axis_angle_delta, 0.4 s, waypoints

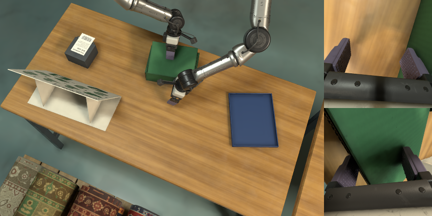R 379 11 105, 37 9 -92, 90 22 38, 82. L 546 101 34, 7 -33 -94, -98 -22 0, 94. Base. Camera 1174 362 1449, -35 -18 -92, -44 90 -1

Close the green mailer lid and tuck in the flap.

right position: -0.1 -0.1 -0.6; rotation: -0.24 0.97 0.00 15.8; gripper: 8.6
left position: 0.0 0.0 0.0; rotation: 0.27 -0.83 -0.49 0.1; gripper: 9.4
